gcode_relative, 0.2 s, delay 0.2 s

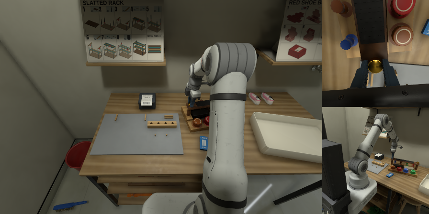R 642 -34 150, 0 0 -100, -98 -19 0, 26. Base. Head 0 44. Camera 6 150 733, 72 0 -69, 0 -100 0

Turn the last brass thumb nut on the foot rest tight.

G91 G1 X-0.3 Y0.0 Z-0.1 A0.0 B0.0 C-23.5 S21.3
